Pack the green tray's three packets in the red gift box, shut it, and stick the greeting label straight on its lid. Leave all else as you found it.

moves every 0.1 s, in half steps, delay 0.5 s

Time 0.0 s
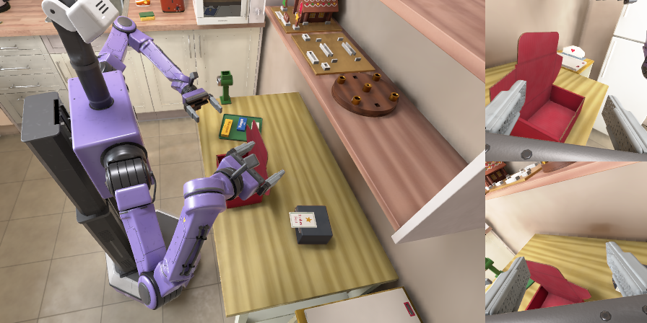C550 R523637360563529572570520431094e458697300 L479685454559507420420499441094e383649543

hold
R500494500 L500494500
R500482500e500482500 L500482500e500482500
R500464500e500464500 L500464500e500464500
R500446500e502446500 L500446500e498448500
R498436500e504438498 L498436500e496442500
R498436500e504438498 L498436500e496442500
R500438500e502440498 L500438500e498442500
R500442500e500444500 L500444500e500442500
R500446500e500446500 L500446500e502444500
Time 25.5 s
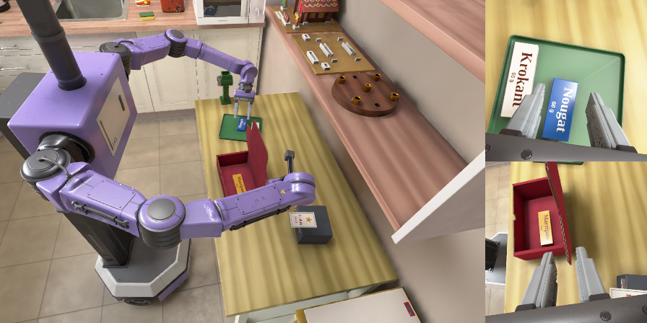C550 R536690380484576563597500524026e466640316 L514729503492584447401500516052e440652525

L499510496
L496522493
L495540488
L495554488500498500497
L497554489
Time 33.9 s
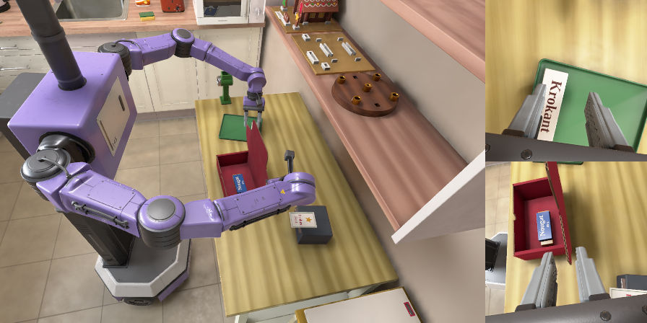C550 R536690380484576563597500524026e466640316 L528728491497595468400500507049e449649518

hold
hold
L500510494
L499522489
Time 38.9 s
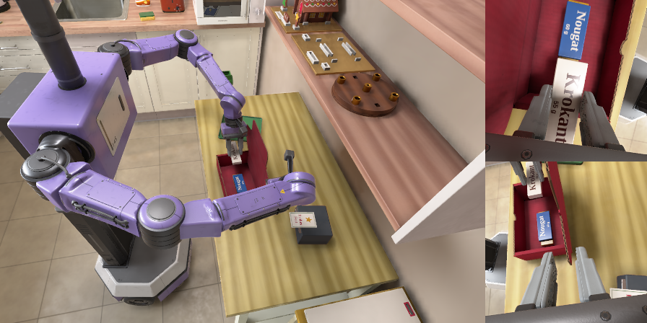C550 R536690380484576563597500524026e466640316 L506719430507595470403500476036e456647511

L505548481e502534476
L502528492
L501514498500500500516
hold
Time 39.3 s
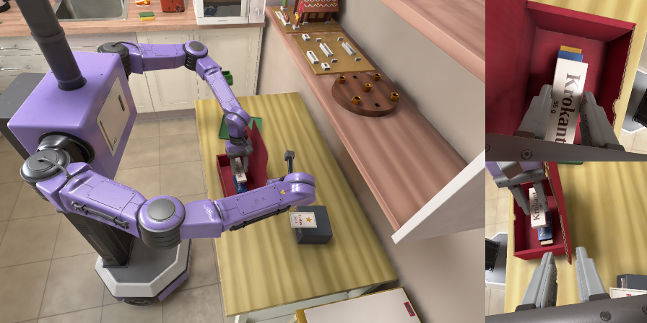C550 R536690379484576563597500524026e466640316 L511726410507595470403500476036e464652496

hold
hold
hold
hold
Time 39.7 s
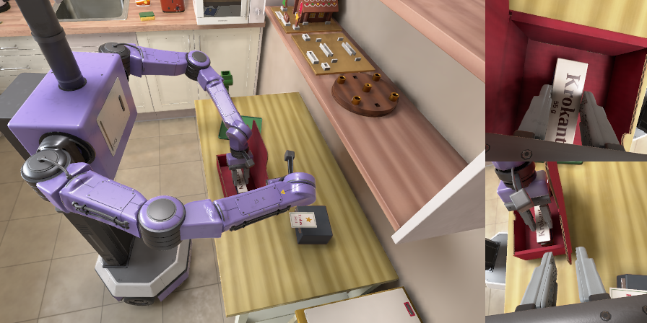C550 R536690380484576563597500524026e466640316 L512732408508595470403500476036e465656492

L499488502
L498474508
L493454527
L488440551
L482430576496500499500
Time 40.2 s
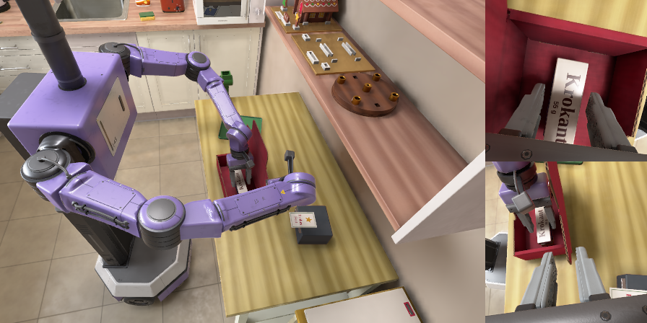C550 R536690379484576563597500524026e466640316 L512733408507595470403500476052e465656492

L479428594492500498493
L480426604486500496500
L481424607481500495488
L483424607475502493500
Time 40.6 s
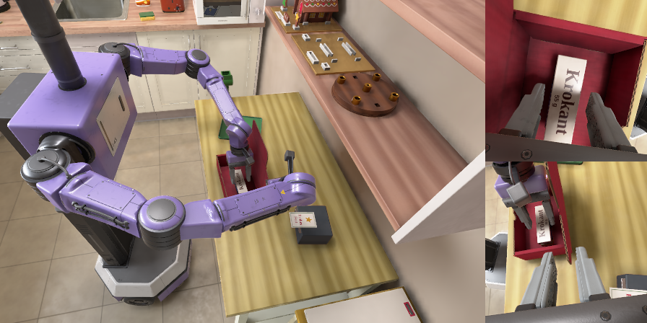C550 R536690379484576563597500524026e466640316 L511727411508595470403500476052e464653497

L484424605471502494494
L485424608471502494500
L488422607471500494493
L494424606471500494500
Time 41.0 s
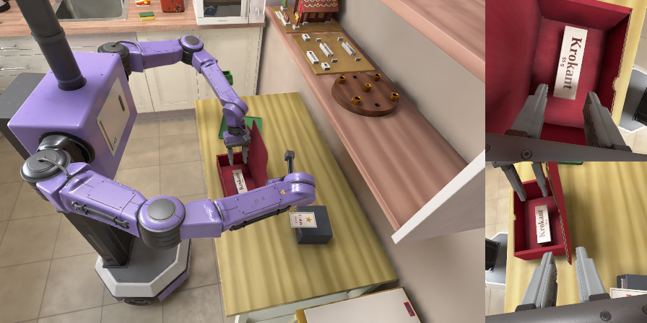C550 R536690380484576563597500524026e466640316 L507713429510592463403501476039e454647513

L506430599471500494500
L539454571477500494500
L566480539
L572502509494500498500
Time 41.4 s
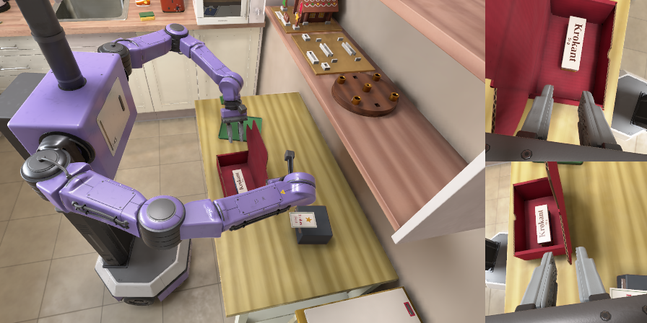C550 R536690380484576563597500524026e466640316 L505702444513585450403501476026e437644529

L559508497
L535506495
L513502497500500500500
hold
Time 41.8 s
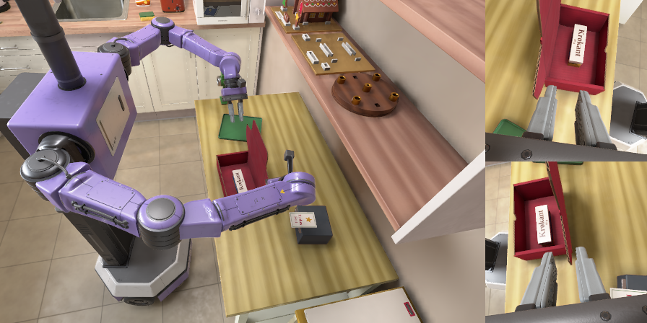C550 R535690380484576563597500524026e466640316 L509693458516577438403501476026e429643533

L499500502
hold
hold
R498510506 L502510492500498500500
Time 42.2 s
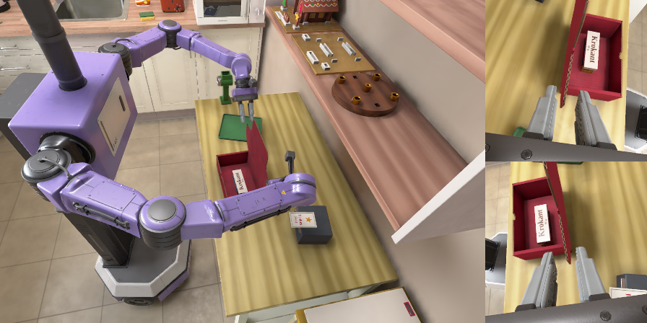C550 R536690379484576563597500524026e466640316 L517694457515577438403500476026e434644530

R495522517 L504520485500498500492e508516494
R491546535500502500500 L508540469500496500500
R489564549498504499483 L511554459500494500491
R489574555498506499500 L511558453500488500500
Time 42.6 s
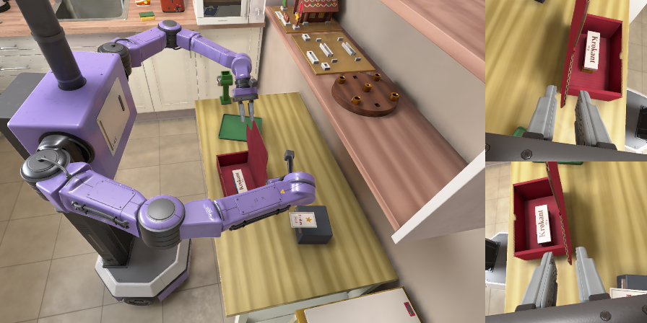C550 R536690379484576563597500524026e466640316 L517694457515577438403500476026e434644530

R487572555500508500500 L507550458500480500500
R487552540500520500500 L500536471500470500500
R487534524500532500500 L496522482500462500500
R494510507501544498500 L496508491500456500500
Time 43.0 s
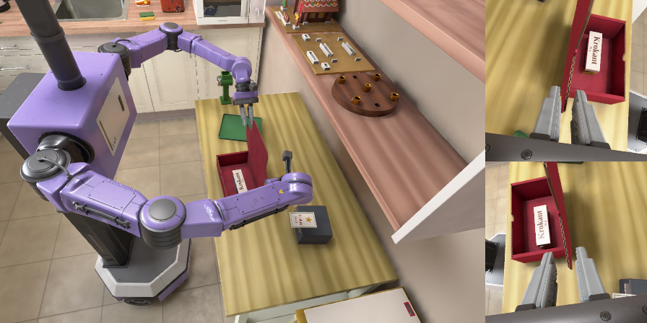C550 R535696384485576563597500523015e467643317 L518699453516577438403500475007e437647528

R492500500501548498500 L493504494500454500500
R492500500500548500500 L493502494500452500500
R493500502500548500500 L493502494500452500500
R495500503500548500500 L495502495500452500500
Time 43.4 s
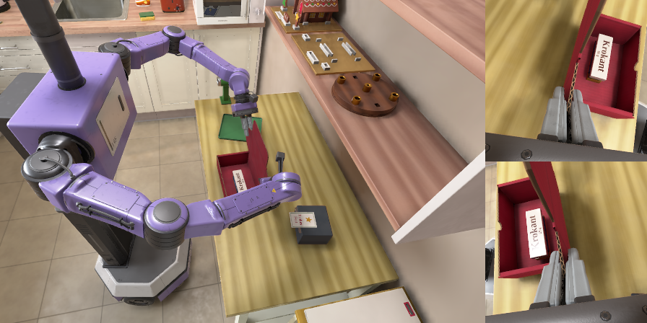C550 R533706391490577563599501514008e466647316 L519706448525577441408500461009e437649528

R493498504500548500500 L496502493500452500500
R493498504502548501500e481488470 L498502493500452500500
R493500504502548501500 L498502493500452500500
R495500505500548500500 L498502493500452500500
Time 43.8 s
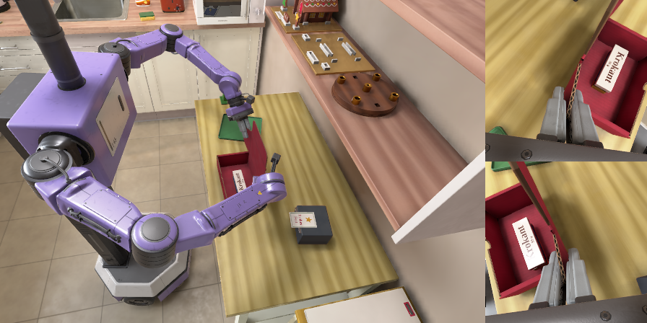C550 R531706391510577563599500484009e462647307 L518706447541577451423500436009e434647530

R495500505500548500500 L498502493501452498500
R492500506501548498500 L498502493499452498500
R492502506501548496500 L497502495499452496500
R492502506501548496500 L496502493500452494500
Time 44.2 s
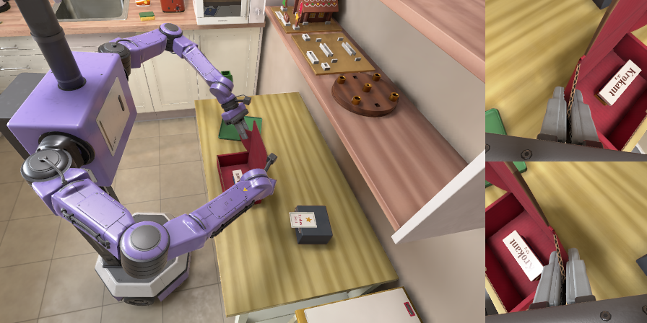C550 R530706392525577559592500461009e458644302 L517706446551577462440500420009e435648530

R492502506502548494500 L496502493502452494500
R492502506502548492500 L494502492500452492500e538520467
R491502504505548491500 L494502492501454490500
R491504504505548489500 L492504492500454485500
